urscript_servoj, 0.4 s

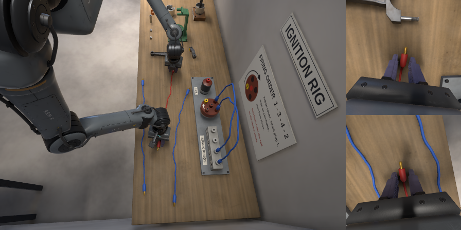R joints -13 11 -35 77 21 -68 -66, 234 -182 22, -3 -21 -98, -99 11 1, 28. L joints 9 34 -58 74 -33 -55 -12, 289 281 22, 2 21 -98, 99 -12 0, 28. Torso joints 739. Base. Camera 263 -459 925, 4 43 -90, 100 4 6
servoj([-0.2346, 0.1836, -0.6154, 1.3516, 0.3694, -1.1817, -1.1542]) # right
rq_move(179) # right
servoj([0.1617, 0.5929, -1.0079, 1.2887, -0.5702, -0.9592, -0.2134]) # left
rq_move(179) # left
set_torso([0.739])
set_base([0.000, 0.000, 0.0000])

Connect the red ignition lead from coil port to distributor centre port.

servoj([-0.2255, 0.1715, -0.6079, 1.3175, 0.3577, -1.1594, -1.1498]) # right
rq_move(255) # right
servoj([0.1687, 0.5813, -1.0248, 1.2575, -0.5443, -0.9415, -0.2292]) # left
rq_move(255) # left
